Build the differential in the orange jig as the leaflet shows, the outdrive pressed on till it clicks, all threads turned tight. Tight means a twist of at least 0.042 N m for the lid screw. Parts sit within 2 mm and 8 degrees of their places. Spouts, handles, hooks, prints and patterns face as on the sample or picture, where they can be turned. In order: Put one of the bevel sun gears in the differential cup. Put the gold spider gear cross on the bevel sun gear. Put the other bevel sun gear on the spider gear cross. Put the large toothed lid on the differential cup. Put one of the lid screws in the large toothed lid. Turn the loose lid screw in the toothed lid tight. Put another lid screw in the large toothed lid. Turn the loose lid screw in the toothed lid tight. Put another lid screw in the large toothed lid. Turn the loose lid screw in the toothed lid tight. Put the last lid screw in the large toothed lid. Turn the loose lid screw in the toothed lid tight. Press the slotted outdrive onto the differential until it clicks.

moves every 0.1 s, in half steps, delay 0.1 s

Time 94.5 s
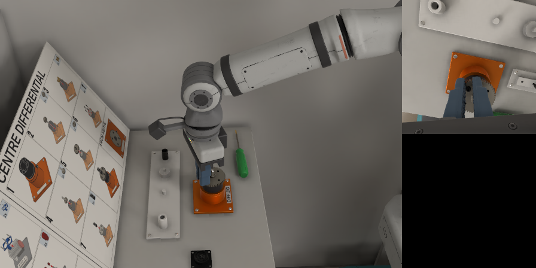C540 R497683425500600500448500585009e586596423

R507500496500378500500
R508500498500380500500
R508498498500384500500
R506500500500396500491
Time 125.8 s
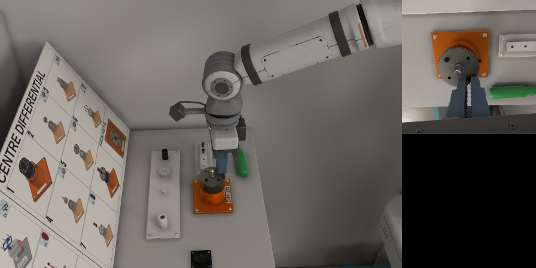C540 R507683433500600500505500600005e594592425

R499502502500500500505
R499502504500446500500
R499500504501406502500
R498500507501388502500
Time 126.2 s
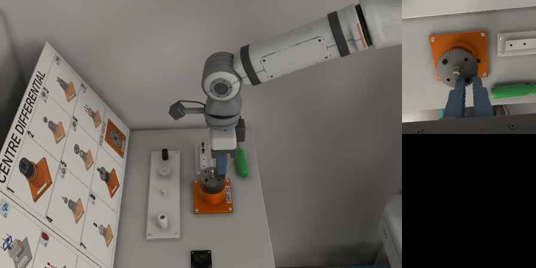C540 R506683433500600500478500597010e594592425

R498500507502380499500
R495500506502378499500
R495500504500378500500
R495500504500380500500
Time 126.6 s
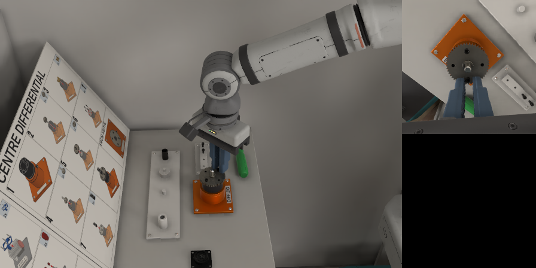C540 R505683434500600500411500545010e593592425

R494500502500384500500
R494500500500396500490
R496500499501440502500
R500500500501494502500
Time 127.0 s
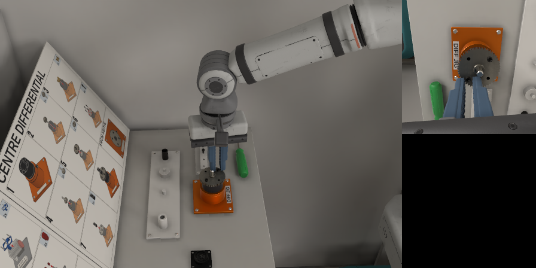C540 R504683435500600500402500478008e592593426

R504500501500550500500
R504500499500588500500
R506500498500608500500
R505500496498618501500
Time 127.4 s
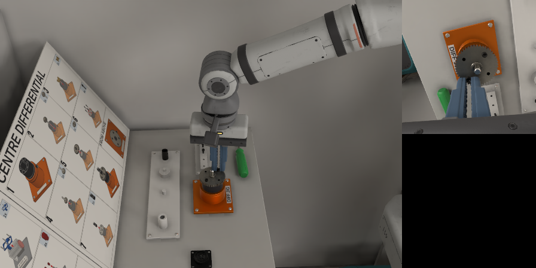C540 R506683435500600500405500531006e593592425

R505500494498622501500
R503500495500622500500
R502500493500620500500
R500500494498618501500
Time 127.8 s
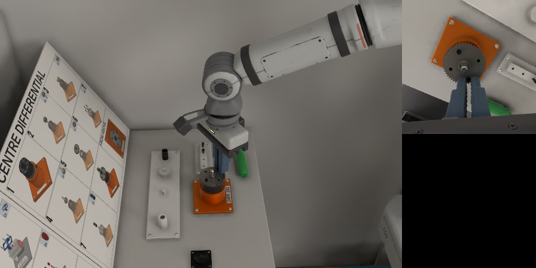C540 R507683433500600500463500593006e594592425

R498500494498600501500
R497500497500572500510
R496500501500512500505
R497500505501450502500
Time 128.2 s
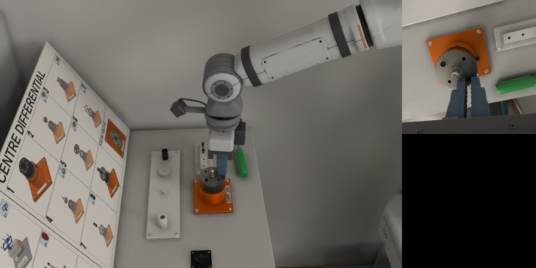C540 R507683433501600500509500600006e593592425

R496500507501408502500
R497498505500388500500
R495500506500380500500
R495500506500378500500
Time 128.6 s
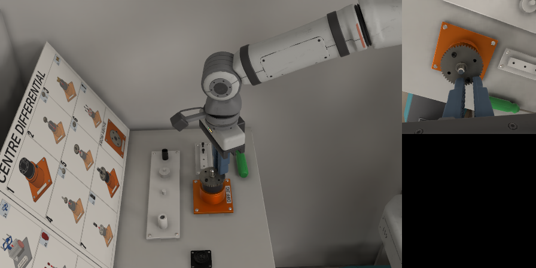C540 R506683434500600500439500579011e593592425

R495500506501378502500
R495500504501380502500
R494500502502384499500
R494498500502396499490
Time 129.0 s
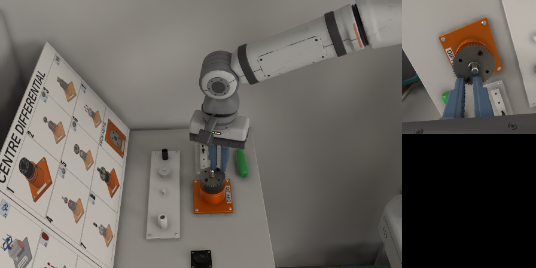C540 R505683435500600500400500504011e592593426

R498500499500440500500
R500500500500494500500
R502500499500550500500
R504500499500588500500
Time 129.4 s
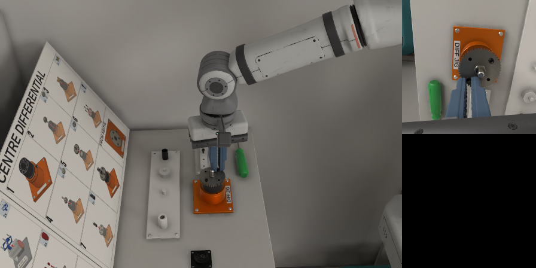C540 R505683435500600500400500493006e592593426

R506500498498610501500
R505500496500618500500
R505500494500622500500
R503500495500624500500
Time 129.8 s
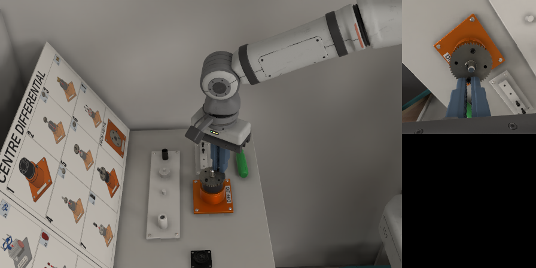C540 R506683434500600500427500568006e593592425

R502500493499624502500
R500500494499618502500
R498500494500600500500
R497500497500572500510
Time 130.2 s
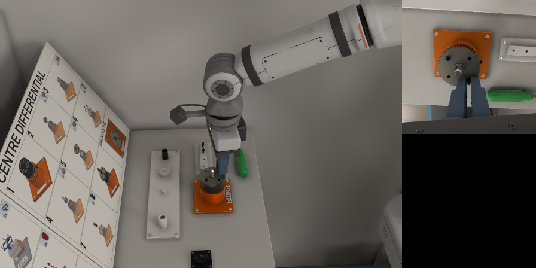C540 R507683433500600500499500600006e594592425

R498500501500514500504
R497500503501454502500
R497500505501410502500
R498498507500388500500
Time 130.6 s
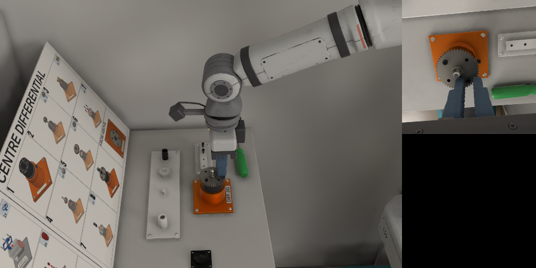C540 R506683433500600500478500598009e594592425

R496498507500380500500
R495500506500378500500
R495500504500378500500
R495500504500380500500
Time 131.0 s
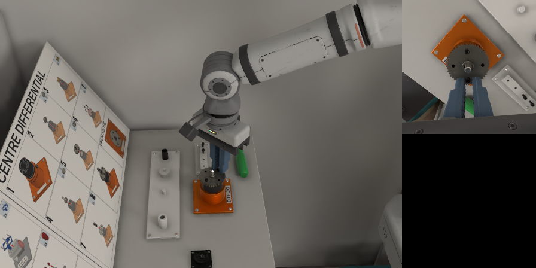C540 R506683434500600500411500545009e592592425

R494500502501382502500
R494498500501394502500
R496500499502434499500
R498500501502474499500
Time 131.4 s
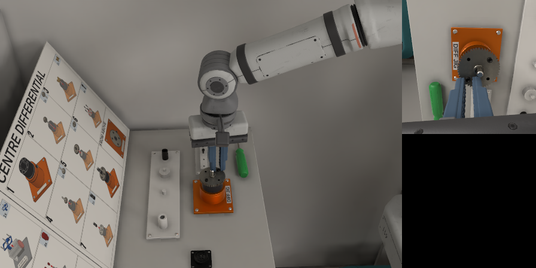C540 R504683434500600500403500476009e592593426

hold
hold
R502500499500510500491
R504500499498522501500
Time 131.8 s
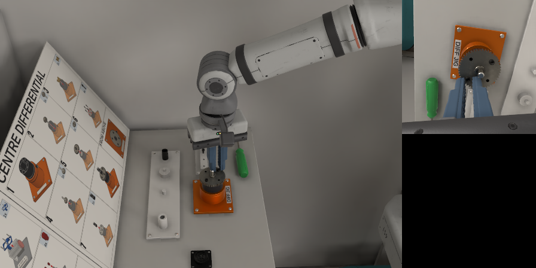C540 R504683435500600500403500476009e592593425

R504500499498554501500
R506500498500586500500
R506500498500608500500
R507500496500618500500
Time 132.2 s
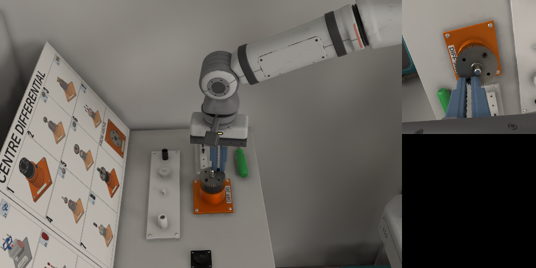C540 R506683435500600500405500531006e593592425

R505500494498622501500
R505500494498622501500
R502500493498620501500
R502500493498616499500
